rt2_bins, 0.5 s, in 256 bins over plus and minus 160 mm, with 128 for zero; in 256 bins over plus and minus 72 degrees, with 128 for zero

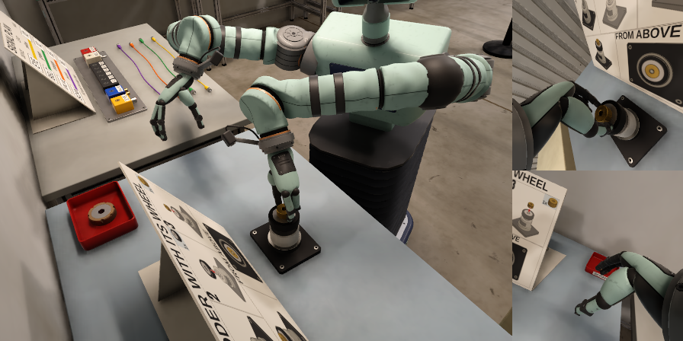R 599 -235 176, 21 35 -91, 87 -50 1, 70, tips 13 -2 105, 18 81 106, 4 81 106. L 629 35 102, 1 0 -100, -54 -84 0, 21, tips 13 -16 104, 13 -63 105, 6 -36 62. Base. Camera 1042 286 619, -61 -45 -65, -55 83 -6

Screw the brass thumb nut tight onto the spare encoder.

0 128 128 128 128 128 128 33 128 128 128 128 128 128 128 128 128 128 128 128 128 128 128 215 128 123 128 128 133 128 128 128 128 128 128 128
